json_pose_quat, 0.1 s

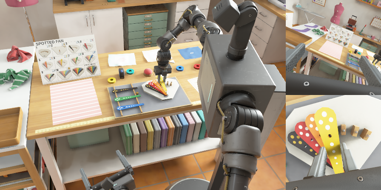R 280 -566 81, 1 -4 -100, -96 -29 0, 28. L 508 378 475, 52 -85 -9, -85 -52 9, 110. Camera 372 832 1152, 2 -76 -65, -100 -3 1
{"right": {"position": [0.280, -0.566, 0.081], "rotation": [0.013, 0.803, -0.595, 0.019], "gripper": 0.028}, "left": {"position": [0.508, 0.378, 0.475], "rotation": [0.358, 0.659, -0.331, 0.572], "gripper": 0.110}}

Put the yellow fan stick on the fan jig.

{"right": {"position": [0.279, -0.566, 0.076], "rotation": [0.013, 0.804, -0.594, 0.018], "gripper": 0.000}, "left": {"position": [0.509, 0.377, 0.474], "rotation": [0.358, 0.660, -0.331, 0.572]}}
